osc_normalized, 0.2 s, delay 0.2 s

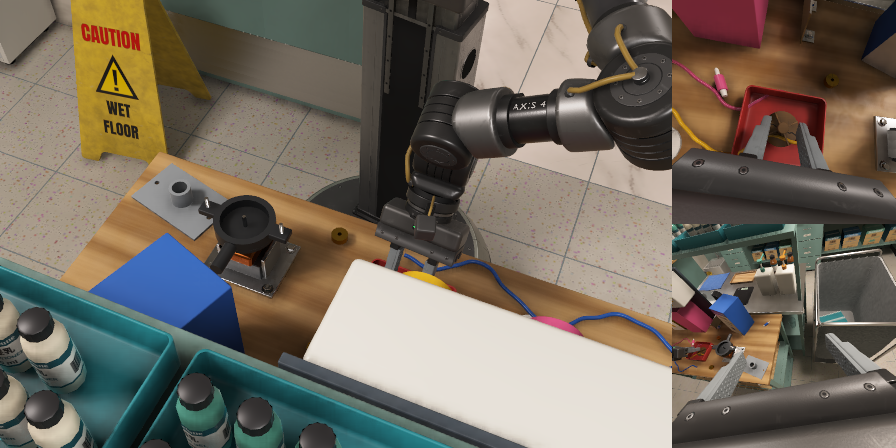R 443 -372 428, 74 34 -58, 42 -91 -1, 110. L 484 290 55, 54 5 -84, 8 -100 0, 36. Camera 1029 536 972, -51 -33 -79, -54 84 -1

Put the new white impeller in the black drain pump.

[0.000, 0.000, 0.000, 0.000, 0.000, 0.000, -1.00, -0.167, 0.270, 0.057, -0.001, -0.002, 0.054, 0.35]
